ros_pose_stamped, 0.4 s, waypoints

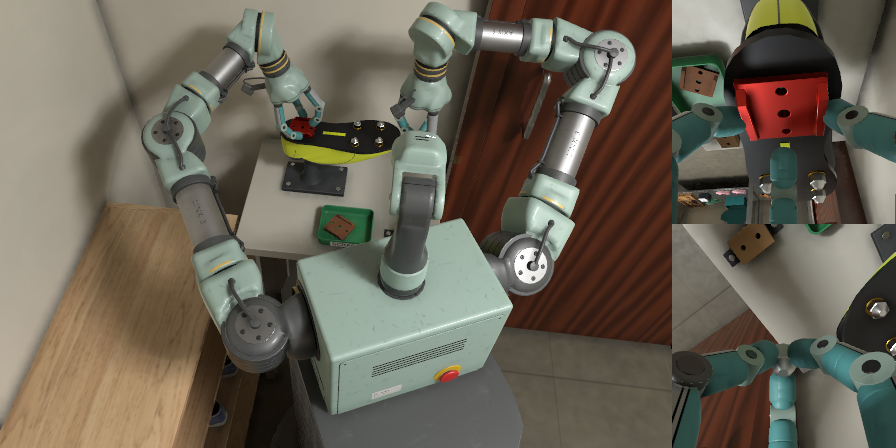R 395 -199 246, 0 0 -100, 100 0 0, 10, tips 0 -13 145, 11 5 146, -12 6 144. L 550 -7 189, -15 -34 -93, 99 -3 -15, 39, tips 0 36 147, 27 -20 146, -12 -7 142. Base. Camera -371 238 1069, 57 -20 -79, -31 -95 1
right_pose: {position: {x: 0.3951, y: -0.1995, z: 0.2460}, orientation: {x: -0.705, y: -0.709, z: 0.000, w: 0.002}}
right_gripper: {position: 0.0096}
right_thumb: {thumb_x: 0.0000, thumb_y: -0.0126, thumb_z: 0.1454}
right_index: {index_x: 0.0110, index_y: 0.0051, index_z: 0.1455}
right_middle: {middle_x: -0.0122, middle_y: 0.0061, middle_z: 0.1444}
left_pose: {position: {x: 0.5498, y: -0.0072, z: 0.1888}, orientation: {x: 0.695, y: 0.694, z: -0.176, w: 0.065}}
left_gripper: {position: 0.0393}
left_thumb: {thumb_x: 0.0000, thumb_y: 0.0359, thumb_z: 0.1466}
left_index: {index_x: 0.0266, index_y: -0.0201, index_z: 0.1462}
left_middle: {middle_x: -0.0118, middle_y: -0.0069, middle_z: 0.1418}
base: {forward: 0.0000, left: 0.0000, turn_left: 0.000}

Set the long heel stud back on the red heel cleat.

right_pose: {position: {x: 0.3951, y: -0.1996, z: 0.2460}, orientation: {x: -0.705, y: -0.709, z: 0.001, w: 0.002}}
right_gripper: {position: 0.0000}
right_thumb: {thumb_x: 0.0020, thumb_y: 0.0077, thumb_z: 0.1331}
right_index: {index_x: -0.0060, index_y: -0.0120, index_z: 0.1315}
right_middle: {middle_x: -0.0013, middle_y: -0.0039, middle_z: 0.1365}
left_pose: {position: {x: 0.5496, y: -0.0074, z: 0.1851}, orientation: {x: 0.695, y: 0.694, z: -0.176, w: 0.064}}
left_gripper: {position: 0.0239}
left_thumb: {thumb_x: 0.0000, thumb_y: 0.0248, thumb_z: 0.1435}
left_index: {index_x: 0.0168, index_y: -0.0100, index_z: 0.1422}
left_middle: {middle_x: -0.0108, middle_y: -0.0059, middle_z: 0.1408}
base: {forward: -0.0002, left: 0.0001, turn_left: 0.000}
